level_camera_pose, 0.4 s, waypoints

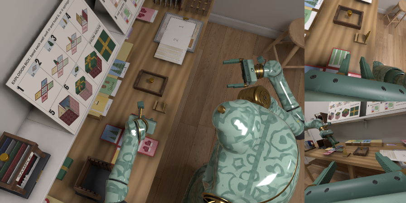R 369 1134 744, -100 7 -6, -7 -12 99, 110. L -2 1161 523, 20 79 58, 94 0 -33, 27. Base. Camera 2077, 2 88 47, 100 -2 0
R592784436400507494493488599110 L499790381520579558594500467027 B500500500

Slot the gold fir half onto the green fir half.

L515794395520580556594500467027
